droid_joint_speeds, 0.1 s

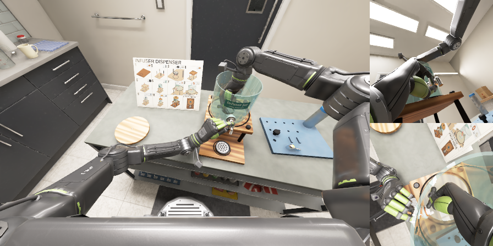R joints 95 36 -97 75 106 -89 17, 482 -195 194, -68 -11 -73, 65 38 -66, 0, tips 37 81 89, 20 43 120, 6 43 74, -10 40 66, -21 39 60. L joints 45 9 -90 73 47 55 1, 417 -193 175, 32 -95 0, 2 0 -100, 5, tips 15 -34 124, 15 -63 125, 7 -46 62, -10 -43 56, -22 -42 51. Torso joints 458. Base. Head 0 52. Camera 99 -2 601, 62 0 -78, 0 -100 0

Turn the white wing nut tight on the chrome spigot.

[0.01, -0.03, -0.03, 0.00, -0.05, -0.01, 0.04, 1.00, 0.000, 0.000, 0.000, 0.000, 0.000, 0.000, 0.000, 0.000, 0.000, 0.000, 0.000, 0.000, 0.000, 0.000, 0.000, 0.00, 0.00, 0.00, 0.00, 0.00, 0.00, 0.00, 1.00, 0.000, 0.000, 0.000, 0.000, 0.000, 0.000, 0.000, 0.000, 0.000, 0.000, 0.000, 0.000, 0.000, 0.000, 0.000, 0.000, 0.000, 0.000, 0.00, 0.00, 0.00]
